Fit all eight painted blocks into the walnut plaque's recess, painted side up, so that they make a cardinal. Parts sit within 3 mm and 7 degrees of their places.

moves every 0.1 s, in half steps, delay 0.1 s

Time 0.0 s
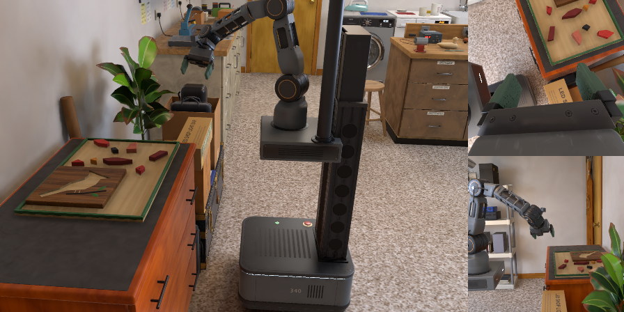C525 R462622711469566431405488530094e545555710

hold
B500500502
B500500506
B500500513
B500500521
B500500528
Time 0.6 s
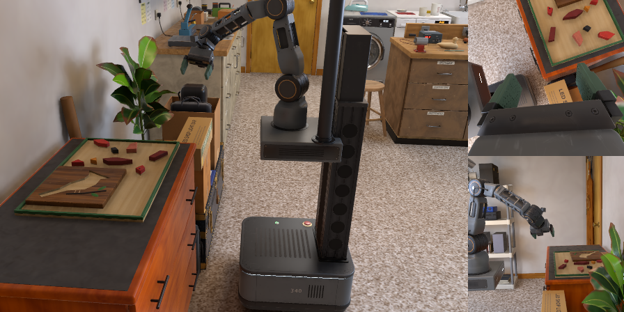C525 R462622709471566431405488529094e545555709

R500500498 B500500534
B500500539
B500500545
B500500550
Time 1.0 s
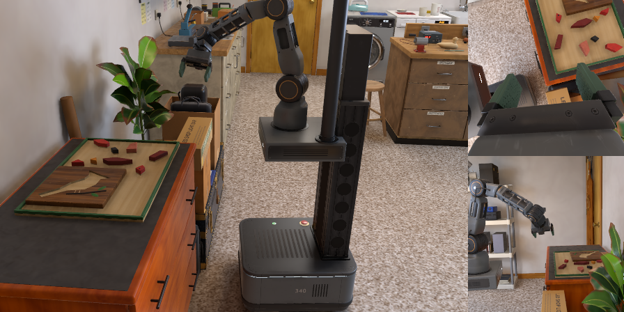C525 R461622696478566428402488518094e544555705

B500500556
B500500561
B500500566
R500500498 B500500569
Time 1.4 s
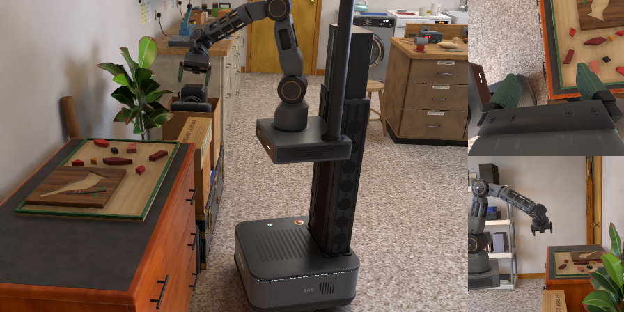C525 R464622677491566425401488501094e544555699

B500500573
B500500577
B500500581
B500500583
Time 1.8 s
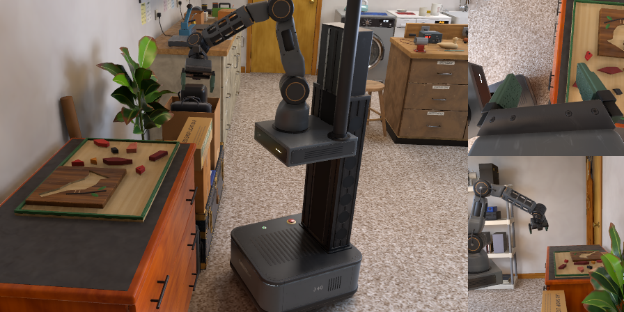C525 R470622656505566425402488483094e544555694

B500500585
B500500586
B500500588
B500500588
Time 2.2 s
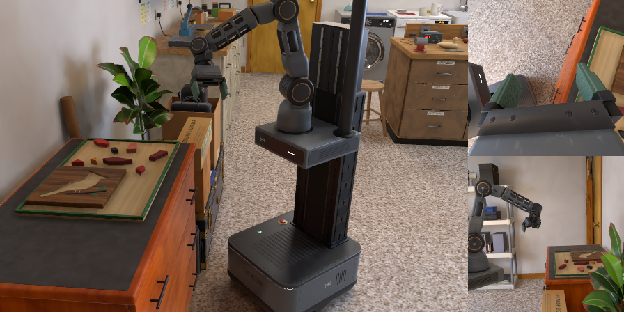C525 R484622631523566428410488459094e547555686

B500500589
B500500588
B500500587
B500500585
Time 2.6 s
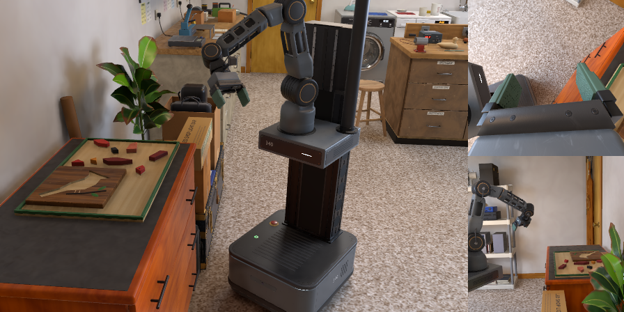C525 R505622610541566437423488437094e551555679

B500500583
B500500580
B500500577
B500500573
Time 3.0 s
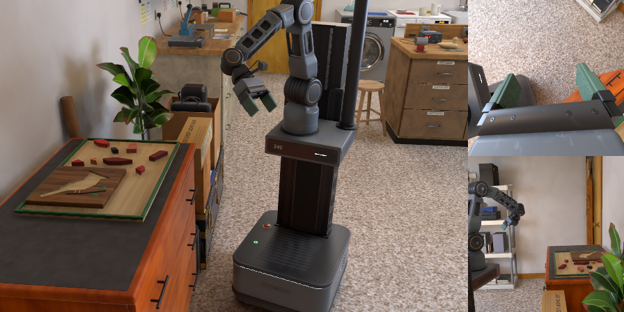C525 R529622595555566449441488421094e557555674

B500500569
B500500565
B500500560
B500500555
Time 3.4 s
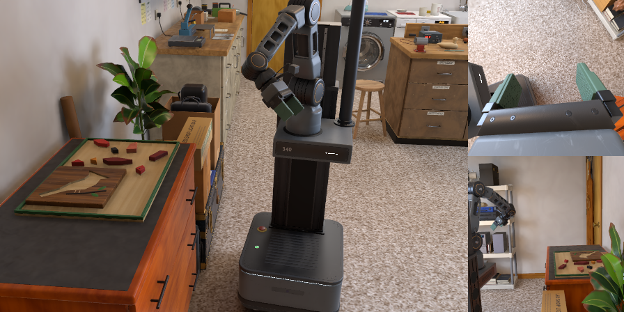C525 R552622588564566461458488410094e563555671

B500500549
R498500500 B500500544
B500500538
B500500532
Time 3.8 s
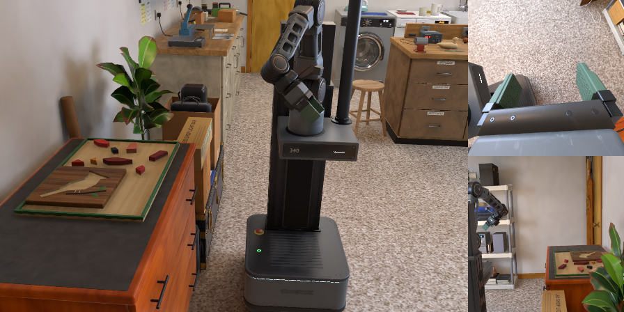C525 R569622586570566471472488405094e568555669

B500500525
B500500519
R498500500 B500500512
B500500506
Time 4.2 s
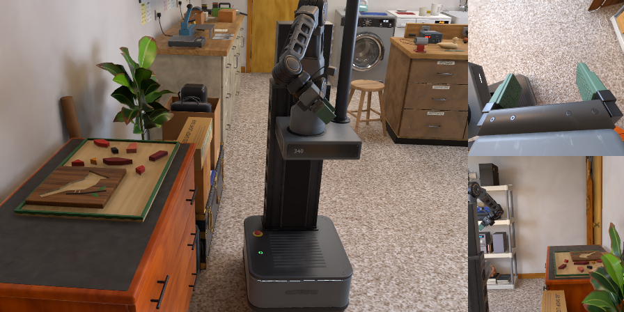C525 R578622585572566477480488403094e570555668

B507500502
B520500503
B536500506
B548500509
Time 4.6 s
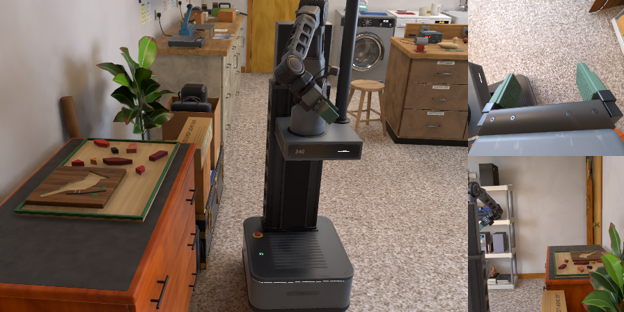C525 R579622580572566478481487403094e571555660

B554501511
B553501511
B545500509
B532500504
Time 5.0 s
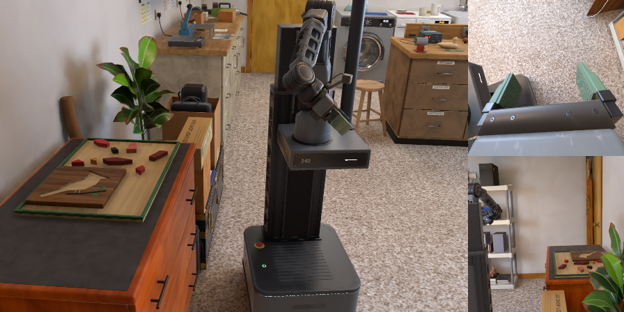C525 R584623561573566480484488402094e573555643

B516500503
B505500499
B501500493
B503500485
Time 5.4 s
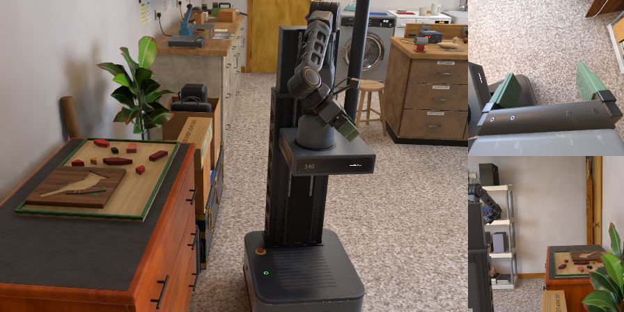C525 R586622552573566480485488402094e574555634

B505500478
R498500500 B507500471
B509500465
B511500460
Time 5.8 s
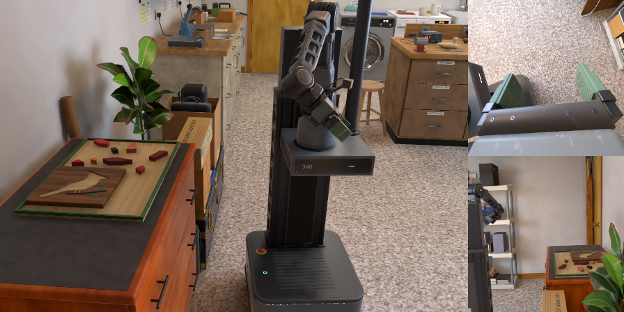C525 R578622550571566476478488403094e571555632

B512500455
B514499449
B515499443
R498500500 B516499439
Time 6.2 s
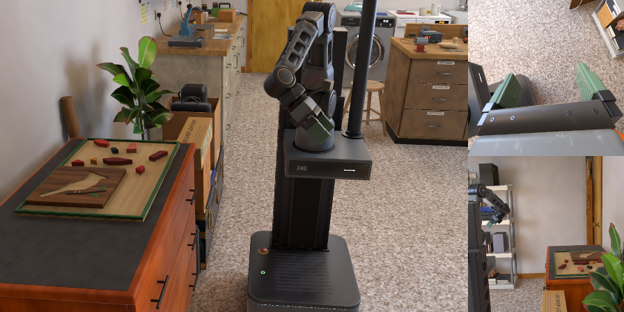C525 R564622546568566467467488406094e568555629

B517499436
B519499431
B520499427
B521499423
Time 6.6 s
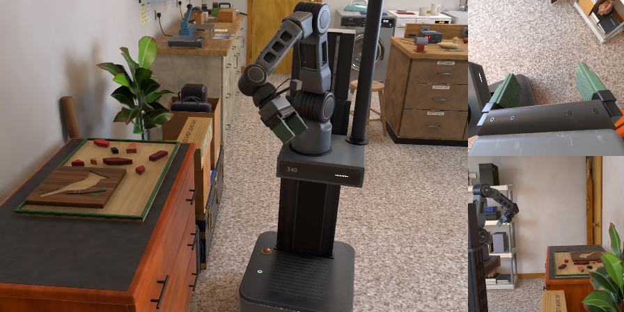C525 R538622543559566454448488416094e559555623

B522498420
R498500500 B522498417
B523498415
B523498415
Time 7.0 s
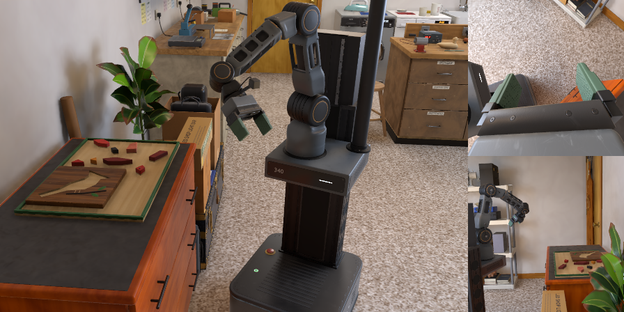C525 R510622547547566441429488430094e548555620

B524498413
B524498412
B524498412
B523498413
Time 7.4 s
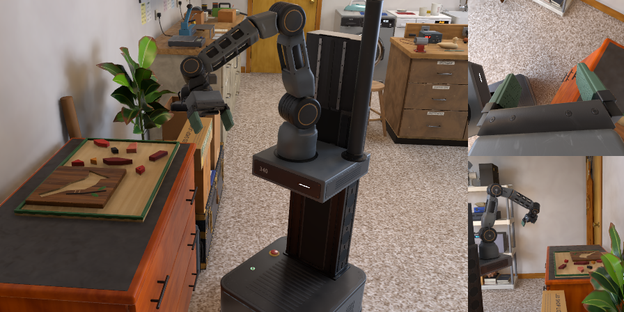C525 R481622559530566431414488451094e537555619

B523498414
B523498416
B523498417
B522498420
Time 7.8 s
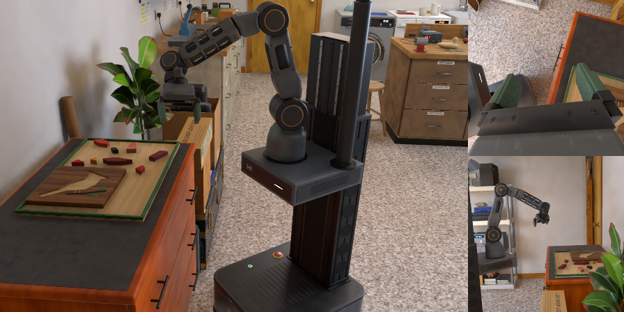C525 R456622577512566426404488474094e526555621

B521498422
B520498426
B519498429
B518498434
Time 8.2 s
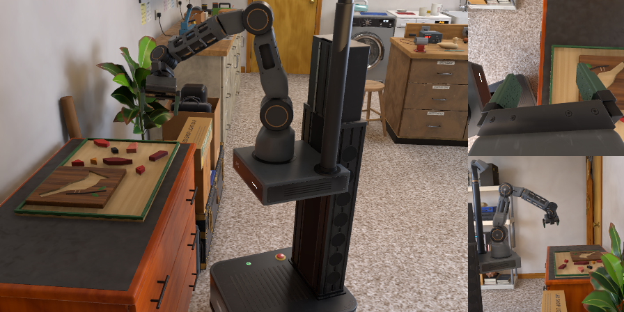C525 R439622598494566425401488497094e517555625

B517498438
B516498443
R500500498 B514499448
B513499453
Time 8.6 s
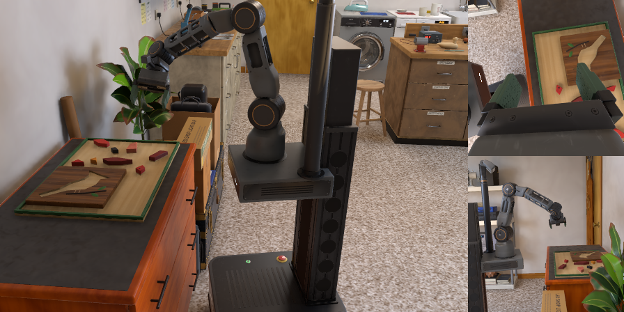C525 R428622618481566427402488515094e510555630

B511499458
B510499463
B508499470
B506499476
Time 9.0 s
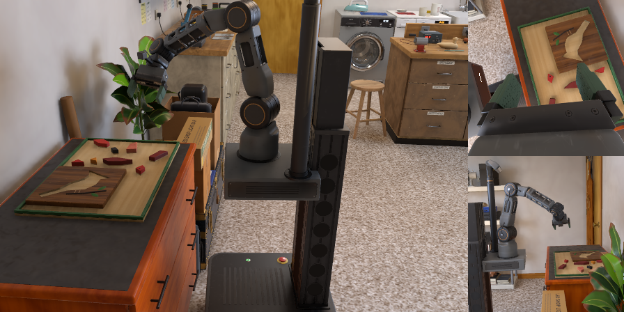C525 R424622631472566430404488526094e506555633

B505499482
B503499488
R500500498 B501499494
hold
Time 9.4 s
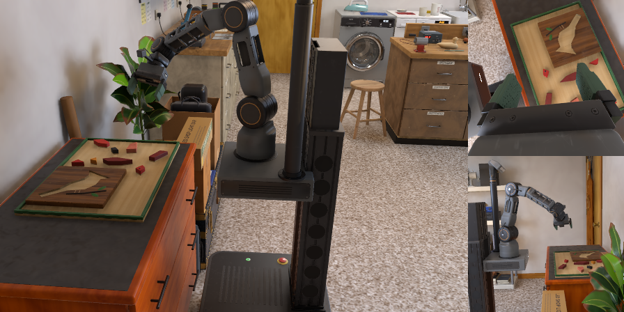C525 R422623636469566431406488530094e505555634

hold
hold
hold
R503508504500502500460 B500500500
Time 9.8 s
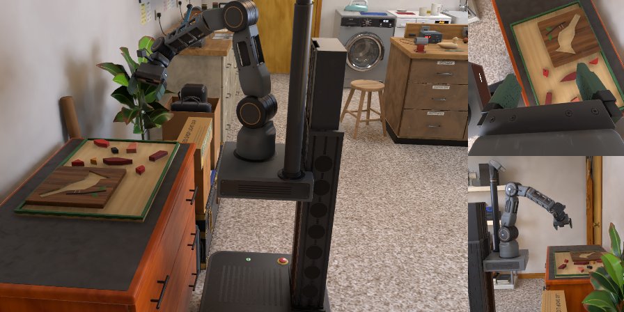C525 R422622636469566431406488531094e506555634

R505518511500504500460
R509534523502510498460
R514552532502514496500
R519572541503516494460
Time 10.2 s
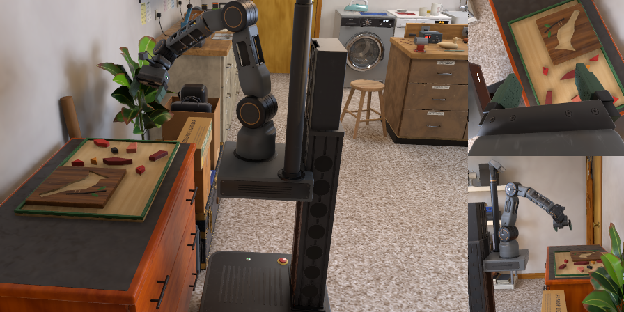C525 R424628639466567434407488535082e505555636

R520588547503518492464
R522596551503518490500
R524598549501518490500
R523596545501516490500
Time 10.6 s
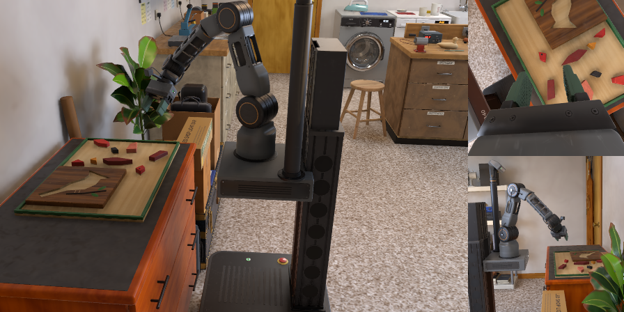C525 R427644648462569438411492545050e500557641

R521592541503514488500
R516580534503510490500
R513562528503508492500
R510542519503506494500
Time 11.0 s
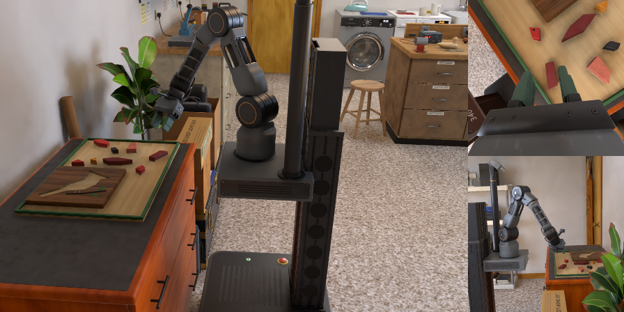C525 R431663657461573443416498554041e493562650

R507524511
R501512504
hold
R500500500
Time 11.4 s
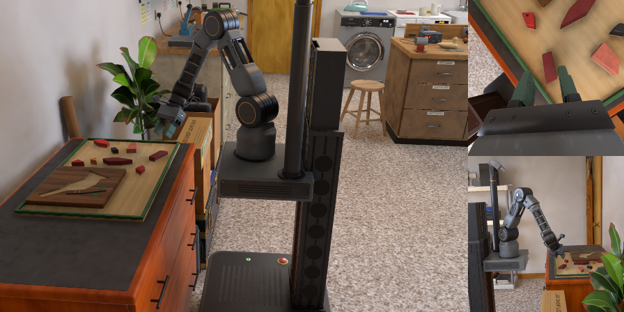C525 R433670660462574445417499556041e490565654

hold
R500500500
R496510498
R495520495
R493526493
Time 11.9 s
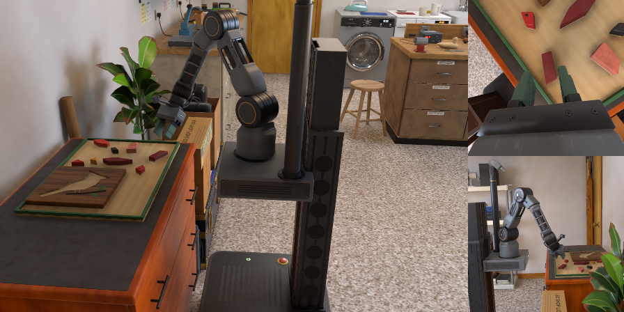C525 R432671659462574445417499556041e488566655

R493528493
R495532493
R497532496
R498530498
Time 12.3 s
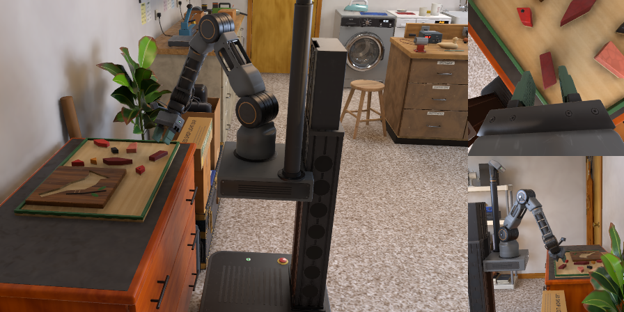C525 R431677658462574445417499556041e484569657

R498528500
R500526500
R500522500
R500514500
